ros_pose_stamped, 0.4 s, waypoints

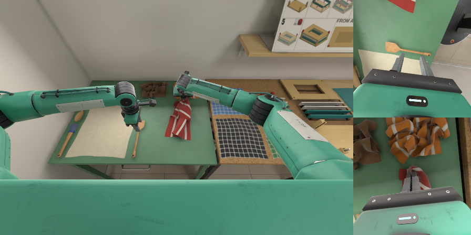R 736 -39 862, 42 -1 -91, -2 -100 1, 2. L 476 188 941, -1 0 -100, -100 0 1, 44. Base. Head 0 55. Camera 128 1 1506, 57 0 -82, 0 -100 0
right_pose: {position: {x: 0.7357, y: -0.0388, z: 0.8617}, orientation: {x: 0.976, y: -0.008, z: 0.216, w: 0.004}}
right_gripper: {position: 0.0025}
left_pose: {position: {x: 0.4764, y: 0.1879, z: 0.9405}, orientation: {x: 0.708, y: -0.707, z: -0.003, w: 0.004}}
left_gripper: {position: 0.0439}
base: {forward: 0.0000, left: 0.0000, turn_left: 0.000}
head: {pan: 0.000, tilt: 0.961}

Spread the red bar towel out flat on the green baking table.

right_pose: {position: {x: 0.7358, y: -0.0392, z: 0.8629}, orientation: {x: 0.976, y: -0.008, z: 0.216, w: 0.004}}
right_gripper: {position: 0.0037}
left_pose: {position: {x: 0.4754, y: 0.1867, z: 0.9416}, orientation: {x: 0.707, y: -0.707, z: -0.003, w: 0.004}}
base: {forward: 0.0001, left: -0.0001, turn_left: 0.000}
